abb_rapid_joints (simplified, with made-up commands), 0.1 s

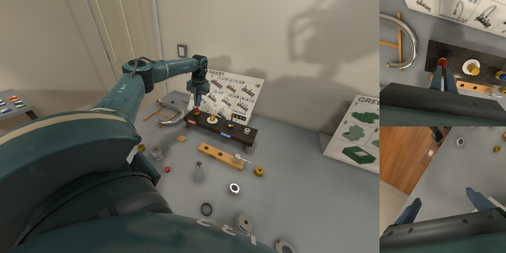R joints 138 55 -112 95 -62 106 -117, 418 -308 394, 0 1 -100, 42 91 1, 110. L joints 96 54 -102 52 -83 87 13, 546 497 165, -1 0 -100, 26 -97 0, 8. Torso joints 455. Base. Head 47 40. Camera 87 62 533, 52 56 -64, 73 -68 0
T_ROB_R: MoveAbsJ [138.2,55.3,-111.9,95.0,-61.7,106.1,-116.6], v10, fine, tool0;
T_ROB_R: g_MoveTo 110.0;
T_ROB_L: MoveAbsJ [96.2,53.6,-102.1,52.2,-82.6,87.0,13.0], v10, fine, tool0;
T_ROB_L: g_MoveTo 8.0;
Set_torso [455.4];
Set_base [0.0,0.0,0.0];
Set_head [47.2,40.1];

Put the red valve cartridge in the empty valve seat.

T_ROB_L: MoveAbsJ [95.3,53.7,-102.1,52.3,-82.6,86.1,13.0], v60, fine, tool0;
T_ROB_L: g_MoveTo 5.2;
Set_base [-0.2,0.1,0.0];
Set_head [47.0,40.1];
